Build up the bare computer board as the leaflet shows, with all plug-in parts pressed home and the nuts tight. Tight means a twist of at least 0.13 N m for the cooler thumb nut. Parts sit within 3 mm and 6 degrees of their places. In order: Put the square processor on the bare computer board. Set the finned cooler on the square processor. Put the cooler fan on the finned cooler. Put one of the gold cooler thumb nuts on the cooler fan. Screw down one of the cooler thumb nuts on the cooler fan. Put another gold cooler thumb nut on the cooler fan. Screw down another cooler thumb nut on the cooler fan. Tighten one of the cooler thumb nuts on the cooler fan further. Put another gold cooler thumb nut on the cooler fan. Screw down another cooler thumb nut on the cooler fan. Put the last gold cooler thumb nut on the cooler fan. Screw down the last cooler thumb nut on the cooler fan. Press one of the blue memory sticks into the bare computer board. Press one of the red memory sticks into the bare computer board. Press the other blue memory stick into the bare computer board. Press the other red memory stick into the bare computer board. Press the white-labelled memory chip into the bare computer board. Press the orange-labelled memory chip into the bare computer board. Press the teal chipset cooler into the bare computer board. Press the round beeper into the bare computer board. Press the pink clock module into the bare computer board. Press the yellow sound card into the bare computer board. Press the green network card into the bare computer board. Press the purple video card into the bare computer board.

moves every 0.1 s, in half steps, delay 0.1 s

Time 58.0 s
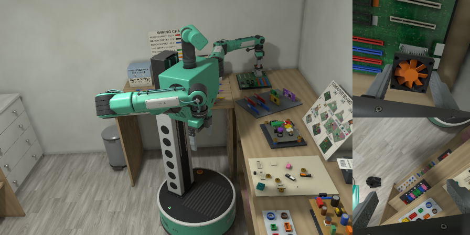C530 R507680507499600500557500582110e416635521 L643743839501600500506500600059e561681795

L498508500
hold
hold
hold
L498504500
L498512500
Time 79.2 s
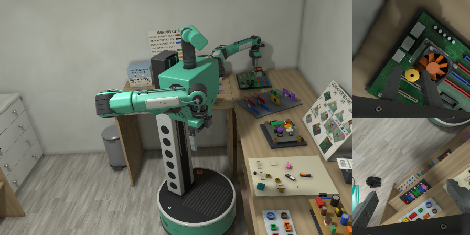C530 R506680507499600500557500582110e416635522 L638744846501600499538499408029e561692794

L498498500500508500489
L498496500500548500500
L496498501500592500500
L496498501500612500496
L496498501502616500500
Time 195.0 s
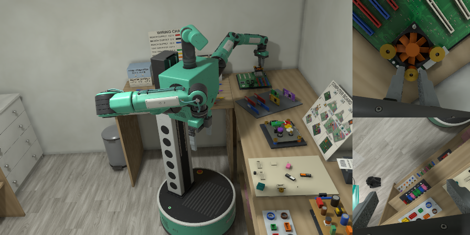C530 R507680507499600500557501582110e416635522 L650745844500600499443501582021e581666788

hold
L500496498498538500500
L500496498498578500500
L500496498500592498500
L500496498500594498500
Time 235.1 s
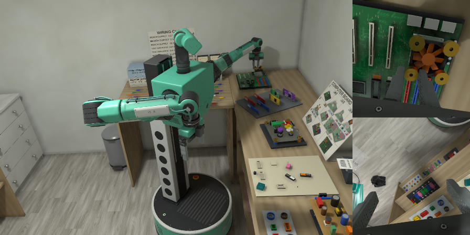C530 R498680493499600500557500582110e407635507 L637744833500600499596499472022e566699774

L498498498500568500500
hold
L498498498498504500500
hold
hold
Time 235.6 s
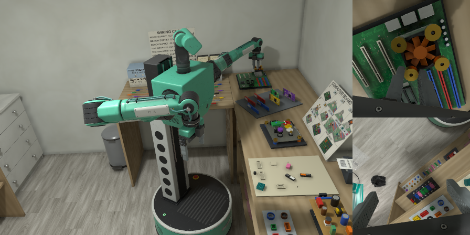C530 R498680493499600500557500582110e407635507 L637744833500600499583499444022e566698774

L498498498500450500510e496500499
L498498498500400500508
L498498498500380500500
L498498498500380498500
L496498499500380500500
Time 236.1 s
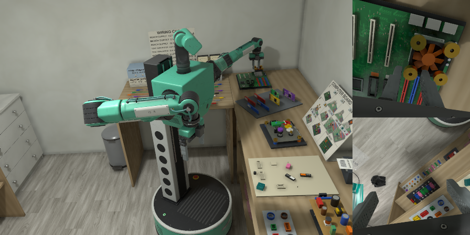C530 R498680492499600500557500582110e407635507 L637744833501600499598499521030e566700774

L496498499500380500500
L498496500500382500500e505506497
L498496500500382500500
L498496500500382500500
L498498500500382500500
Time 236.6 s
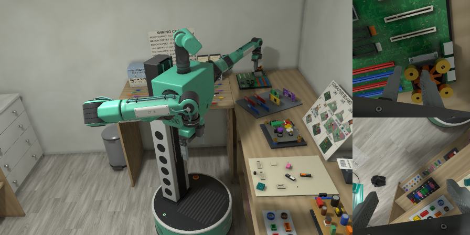C530 R498680493499600500557500582110e407635507 L637744833501600499535500594030e567703773

L498498500500380500500
L498498500500380500500
L498498500500382500500e509506495
L496498499500382500500
L496496499500382500500
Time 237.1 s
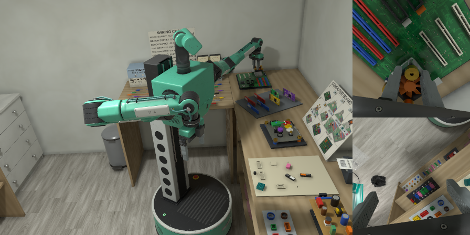C530 R498680493499600500557500582110e407635507 L637744833500600499424500565030e570706770

L498496500500382500500
L498498500500380500500
L498498500500380500500
L498498500500382500500e512506492
L498496498500382500500
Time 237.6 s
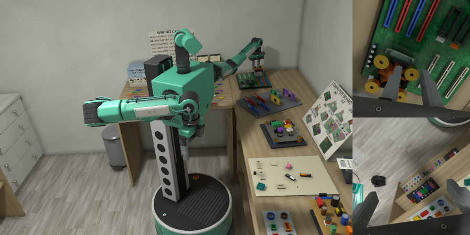C530 R498680493499600500557500582110e407635507 L637744833500600499404500471030e574708768

L496496499500382500500
L498498500500382500500
L498498500502380500500
L498498500502380500500e512508490
L498498500500382500500
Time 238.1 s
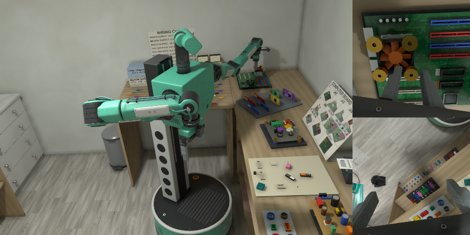C530 R498680492499600500557500582110e407635507 L637744833500600499495499400030e578711765

L496496499500390500500
L496496499500430500500
L498498500
hold
hold
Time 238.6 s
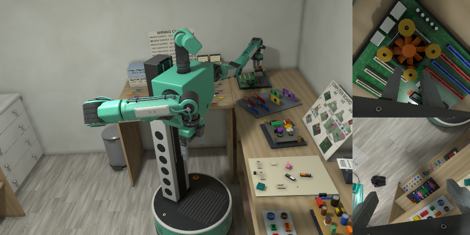C530 R498680492499600500557500582110e407635507 L637744833500600499546499411030e581712763

L496498499500550500489
L496498499500598500500
L496498499500616500500e479494515
L496498499500618500494
L498498500500620500500
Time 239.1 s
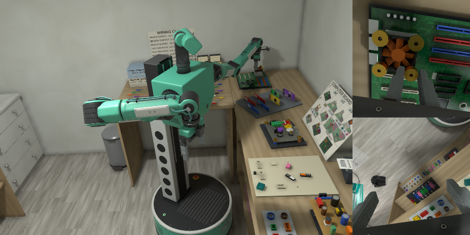C530 R498680493499600500557500582110e407635507 L637744833500600499469499405022e577710766

L498498500500620500500
L498498500498618500500
L498498500498618500500
L498498502500618500500e481486513
L498498502500618500500
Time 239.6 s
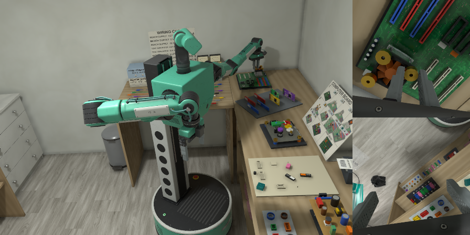C530 R498680492499600500557500582110e407635507 L637744832500600499401500486022e573708768

L498498502500618500500
L500498502500620500500
L500498502500620500500
L500498502500618498500
L500498500500618498500
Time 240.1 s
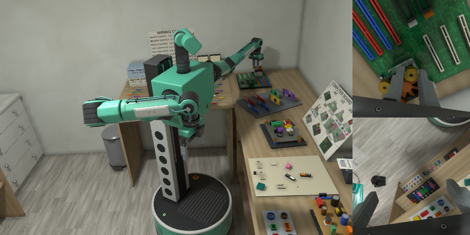C530 R498680492499600500557500582110e407635507 L637744833500600499443500582022e570706771

L502498500500618498500
L502498500500618500500e488484508
L502498500500620500500
L500498500500620500500
L500498500498618500500
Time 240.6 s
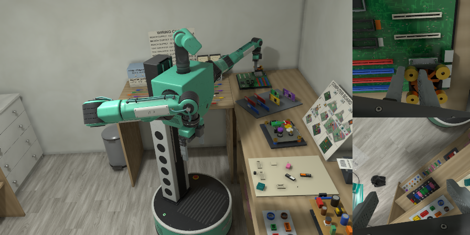C530 R498680493499600500557500582110e407635507 L637744833500600500549500587022e567702773

L500498498498618500500
L500498498500618500500
L500498498500620500500
L500498498498620500500e493482505
L498498498498618500500
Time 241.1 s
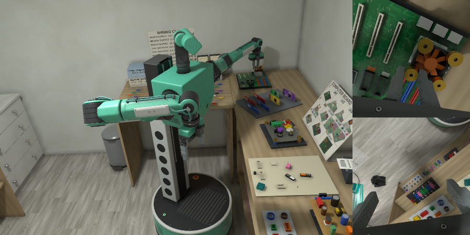C530 R498680493499600500557500582110e407635507 L637744833500600499600500495022e566699774

L498498498498610500500
L498498498500570500500
hold
hold
L498498498498500500500
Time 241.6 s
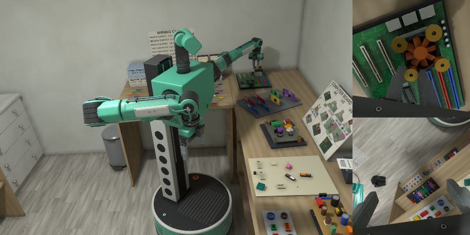C530 R498680493499600500557500582110e407635507 L637744833500600499584499446022e565698775

hold
hold
L498498498500450498510
L498498498500400500508
L498498498500380500500
